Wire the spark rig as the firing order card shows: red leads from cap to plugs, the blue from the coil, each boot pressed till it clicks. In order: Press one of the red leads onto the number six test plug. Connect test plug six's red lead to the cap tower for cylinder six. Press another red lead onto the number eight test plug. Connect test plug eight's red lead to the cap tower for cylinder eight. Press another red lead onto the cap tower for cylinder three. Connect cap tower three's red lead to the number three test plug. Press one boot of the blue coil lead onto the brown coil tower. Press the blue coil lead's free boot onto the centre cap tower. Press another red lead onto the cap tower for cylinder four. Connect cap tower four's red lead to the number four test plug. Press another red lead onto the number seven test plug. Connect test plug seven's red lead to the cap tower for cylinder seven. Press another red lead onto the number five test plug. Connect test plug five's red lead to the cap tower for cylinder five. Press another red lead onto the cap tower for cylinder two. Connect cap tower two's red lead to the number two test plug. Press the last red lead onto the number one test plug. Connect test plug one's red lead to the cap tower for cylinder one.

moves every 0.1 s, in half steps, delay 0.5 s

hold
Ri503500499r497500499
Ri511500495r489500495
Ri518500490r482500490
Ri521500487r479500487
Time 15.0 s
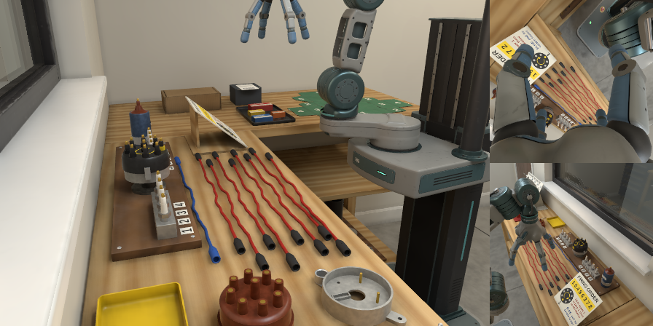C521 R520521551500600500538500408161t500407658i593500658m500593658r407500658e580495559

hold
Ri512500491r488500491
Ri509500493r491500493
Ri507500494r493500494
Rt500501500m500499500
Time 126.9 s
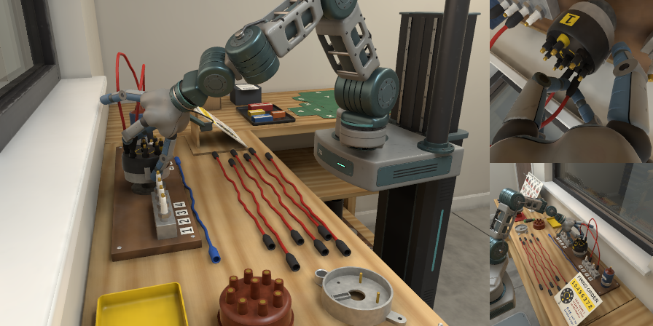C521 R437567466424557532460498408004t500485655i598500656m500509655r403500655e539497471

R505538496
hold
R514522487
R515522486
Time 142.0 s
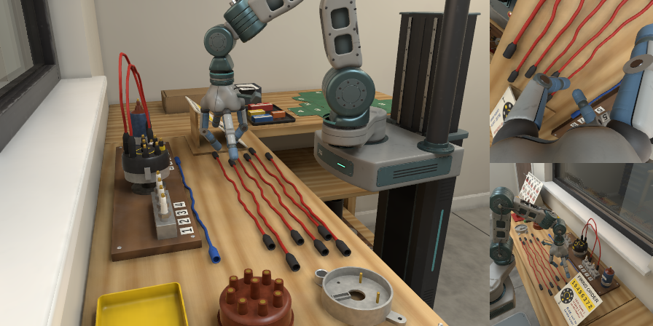C521 R484586509499600504403500477013t500484657i624500638m500516657r376500638e546485501

R500520500
R500510500
hold
hold
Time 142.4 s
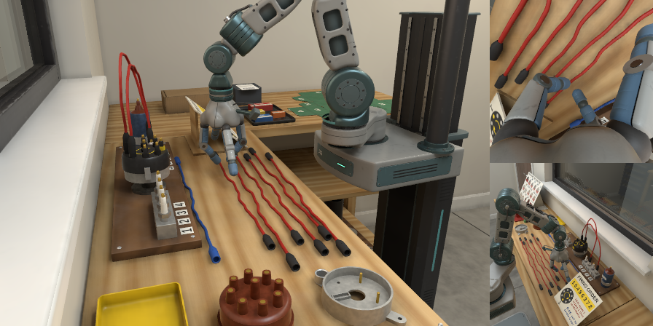C521 R483596510499600505403500476013t500484657i624500638m500516657r376500638e540486501

Rt500505500m500496500
hold
Rt500505500m500495500
Rt500505500m500495500
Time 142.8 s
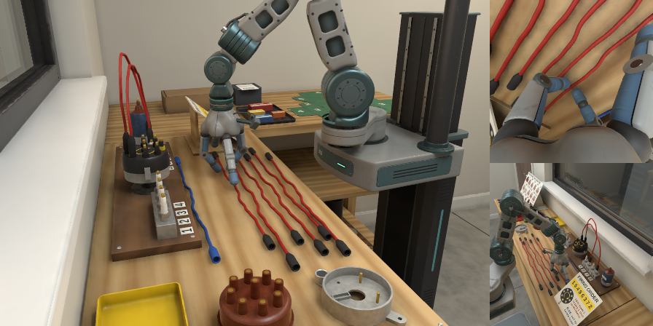C521 R483601509499600505403500476013t500484657i624500638m500515657r376500638e537487502

Rt500505500m500495500
Rt500504500m500495500
Rt500503498i499500501m500495497r501500501
Rt500507496i495500505m500489494r506500505
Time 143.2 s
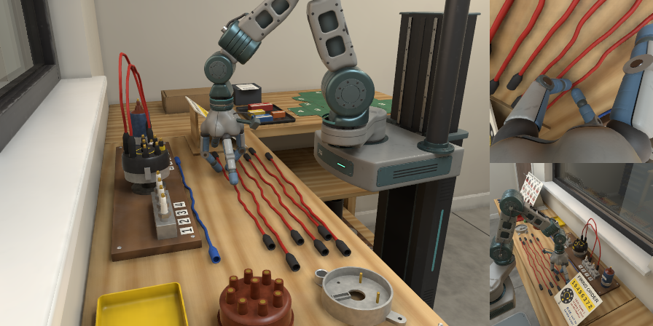C521 R483601510499600505403500476005t500488657i624500638m500512657r376500638e537487502

Rt500509495i493500506m500487493r507500506
Ri493500506r507500506
R502500490i493500505r507500505
R508494474i493500505r507500505
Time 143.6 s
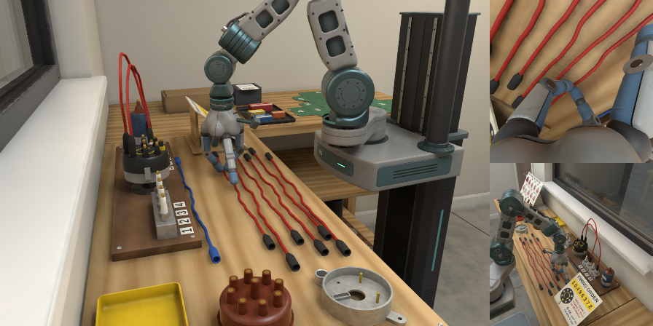C521 R483601510498600505403500476000t500491658i624500638m500509658r376500638e537487502

R513490454i493500505r507500505
R518488440i493500505r507500505
R519492433i493500505r507500505
R520500431r507500504
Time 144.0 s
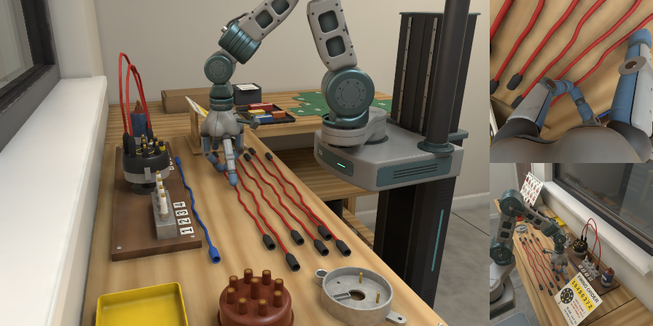C521 R483601509498600505403500476000t500492658i617500644m500508658r383500644e537487502

R519506433i498500501r506500504e515506471
R517508439i502500498
R515508448i502500498r503500502
R510506460i498500501r500500499
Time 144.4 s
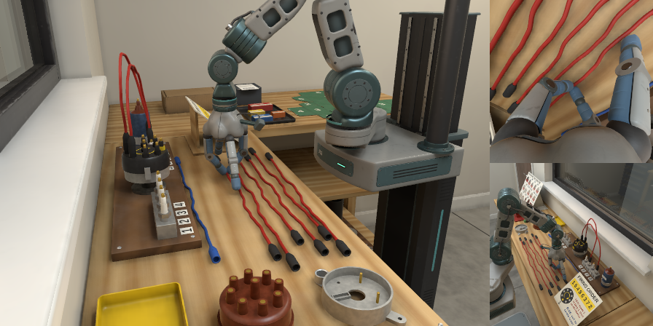C521 R486599499499600506403500476000t500492658i608500650m500508658r391500650e540487498

R507504472t500507496i499500501m500490494r498500499
Rt500498498i507500495m500500497r492500495
Rt500488499i513500491m500511499r485500490
Rt500486500i513500490m500514500r486500490
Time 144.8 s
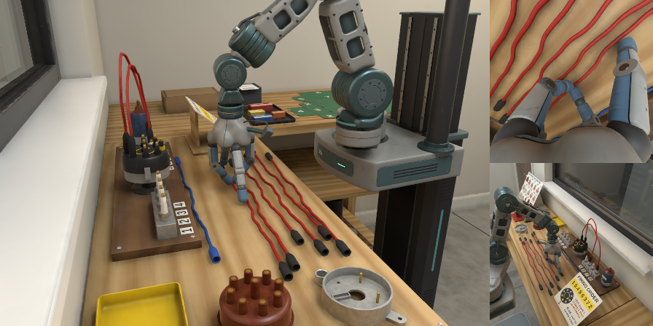C521 R490600485499600506403500476000t500492658i606500652m500508658r398500654e544488492

Rt500488501i512500490m500513501r490500492
Rr493500494
Rt500498500r494500495
hold
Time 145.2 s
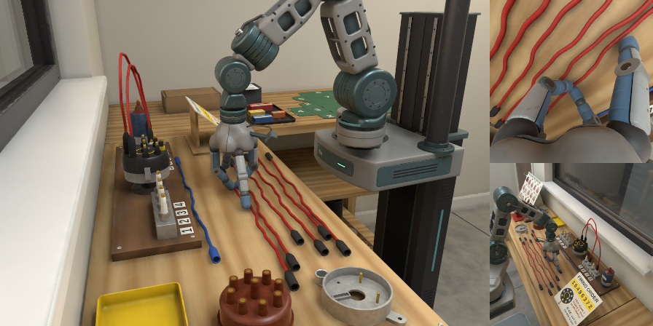C521 R491601480499600506403500476000t500490657i609500650m500509657r392500651e544488490

R500492500
R501476502
R498466514500502500500
R495466536501506502500
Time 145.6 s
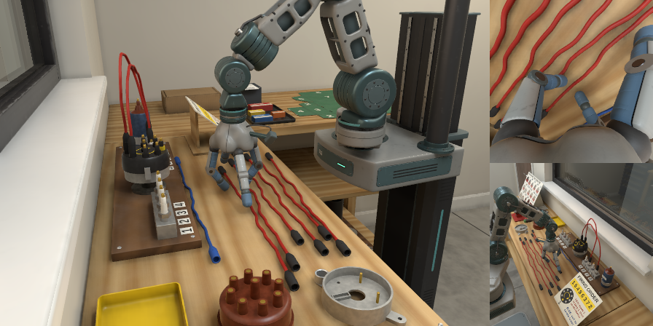C521 R491601481499600505403500476027t500477657i623500639m500523657r379500641e544488490

R490474558500508504500t500501500m500498500
R487486575500506504500t500504499i498500502m500494498r502500502
R483494581502502504500t500501500i501500500m500499500r500500499
R485498580502496499500t500503499i498500502m500495498r501500501
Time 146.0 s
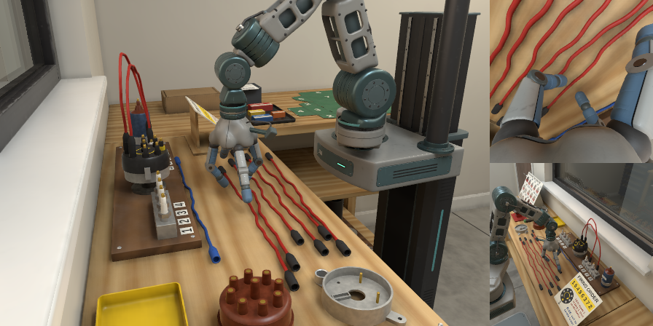C521 R491597481499600505403500476028t500476657i624500638m500523657r376500638e546487491

R489500570503492496500t500499500i501500499m500500501r499500499
R491500555503490496500t500503499i498500502m500496498r501500501
R493500537503492496500t500505498i493500506m500492497r505500504
Rt500499500i501500499m500500501r499500499
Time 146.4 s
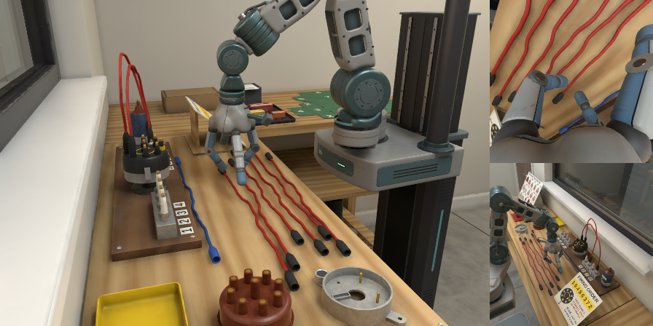C521 R489593494496600505402497480023t500479657i623500639m500520656r377500639e549485495

Rt500500501i500500499m500498500r501500500
Rt500498502i504500496m500503502r497500497
Rt500502500i499500501m500497499r501500501
R496502497497498499500t500499500i502500498m500501501r498500498
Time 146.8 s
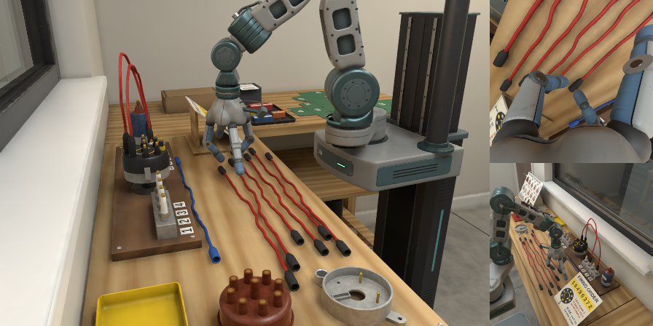C521 R486593508497600507403499474019t500480656i622500640m500518656r377500639e546485499

R490508489496494500500t500504498i499500501m500494498r501500502
R483516484496492500500t500501500i502500499m500499500r499500499
R482524482496494497500t500506498i498500502m500492496r504500503
R488526488496496497500t500499502i502500499m500505503r498500498
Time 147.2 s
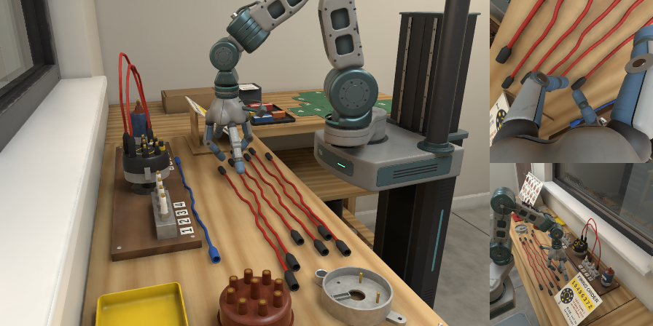C521 R486593509498600507404500473017t500480657i622500639m500516656r378500639e545485500

R496526495m500506503r498500498
R499522498m500507503
R500518500
R500510500
